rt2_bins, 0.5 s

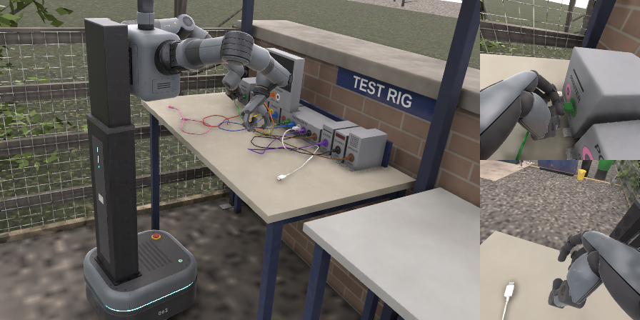R 278 -437 991, 4 -47 -88, -97 19 -15, 18, tips 17 23 108, 26 71 109, 6 44 75, -13 40 67. L 720 210 882, 70 -8 -71, -3 -100 8, 0, tips 13 -48 102, 24 -42 104, 6 -45 63, -14 -42 57. Base. Camera -771 -1589 1568, 59 70 -41, 78 -62 7

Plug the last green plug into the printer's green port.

0 128 128 128 128 128 128 206 128 128 128 128 128 128 128 128 128 128 128 128 129 128 126 128 128 128 255 126 138 134 129 120 135 128 128 127 128 127 126 128 128 128
